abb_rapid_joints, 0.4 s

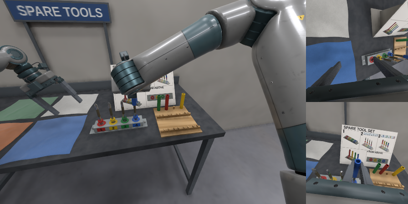R joints 131 15 -112 121 -118 79 -66, 644 -21 210, 85 -3 -53, -4 -100 0, 21. L joints 116 45 -113 72 -49 82 -157, 691 308 130, 0 -42 -91, 1 -91 42, 128. Torso joints 551. Base. Head -11 32. Camera 144 -16 449, 83 -17 -53, -20 -98 0
T_ROB_R: MoveAbsJ [130.8,15.4,-112.3,121.5,-118.1,78.9,-66.0], vmax, fine, tool0;
T_ROB_R: g_MoveTo 20.9;
T_ROB_L: MoveAbsJ [116.0,45.2,-113.0,72.2,-48.7,81.8,-157.0], vmax, fine, tool0;
T_ROB_L: g_MoveTo 128.0;
Set_torso [551.1];
Set_base [0.0,0.0,0.0];
Set_head [-11.5,31.5];

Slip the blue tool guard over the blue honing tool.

T_ROB_R: MoveAbsJ [129.8,15.1,-112.9,122.1,-119.5,79.2,-64.7], vmax, fine, tool0;
T_ROB_R: g_MoveTo 0.3;
